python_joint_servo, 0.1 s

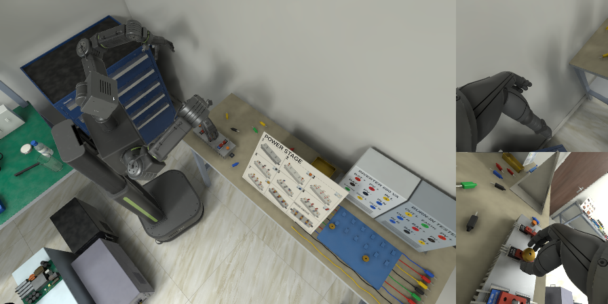R joints 120 1 -137 102 110 -80 168, 446 -95 70, -1 0 -100, 4 -100 0, 34, tips 13 16 104, 17 63 106, 3 63 105, -11 63 102, -23 65 92. L joints 147 78 -117 119 90 -81 40, 448 331 312, 0 0 -100, -100 0 0, 81, tips 13 10 103, 18 -89 104, 3 -90 105, -11 -90 102, -24 -88 86. Torso joints 675. Base. Camera 174 -779 1211, 21 42 -88, 83 -56 -7
right.servo_j([2.089, 0.019, -2.399, 1.783, 1.920, -1.390, 2.925])
right.gripper.move(0.034)
right.move_thumb(0.013, 0.016, 0.104)
right.move_index(0.017, 0.063, 0.106)
right.move_middle(0.003, 0.063, 0.105)
right.move_ring(-0.011, 0.063, 0.102)
right.move_little(-0.023, 0.065, 0.092)
left.servo_j([2.564, 1.359, -2.049, 2.073, 1.568, -1.415, 0.697])
left.gripper.move(0.081)
left.move_thumb(0.013, 0.010, 0.103)
left.move_index(0.018, -0.089, 0.104)
left.move_middle(0.003, -0.090, 0.105)
left.move_ring(-0.011, -0.090, 0.102)
left.move_little(-0.024, -0.088, 0.086)
torso.move(0.675)
base.move(0.000, 0.000, 0.000)

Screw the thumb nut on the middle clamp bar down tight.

right.servo_j([2.099, 0.023, -2.401, 1.809, 1.884, -1.375, 2.897])
right.move_ring(-0.011, 0.064, 0.102)
